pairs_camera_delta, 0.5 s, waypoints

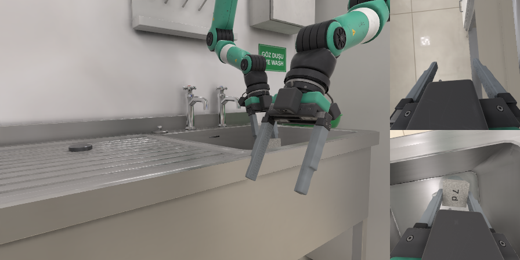R 210 39 794, 13 98 -16, -93 7 -35, 50. L 122 73 414, -37 91 -19, -59 -7 80, 80. Base. Camera 400, -2 -99 -10

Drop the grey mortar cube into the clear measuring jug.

R: position x=+1 y=+47 z=+5 grip=-10 | L: position x=+1 y=+48 z=+5 | base forward=+0 left=+0 turn_left=+0.0
